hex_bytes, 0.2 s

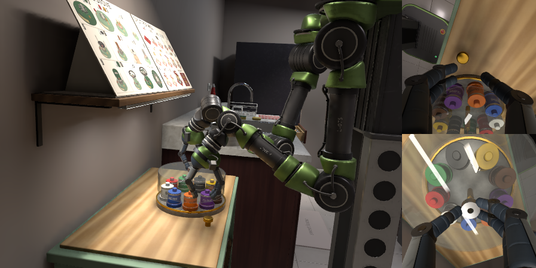R -17 325 1112, 1 100 0, 85 0 -53, 20, tips 0 -18 144, 12 19 146, -12 19 146. L 29 358 931, 1 100 0, -99 1 -17, 38, tips 0 28 145, 12 -27 146, -12 -27 147. Base. Camera 477, 1 18 98, 100 -5 0

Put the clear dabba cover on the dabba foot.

80180280D7E27EA7FFF43800800800800800800800800800800800800800800800B33800800800800800800800800800800800800
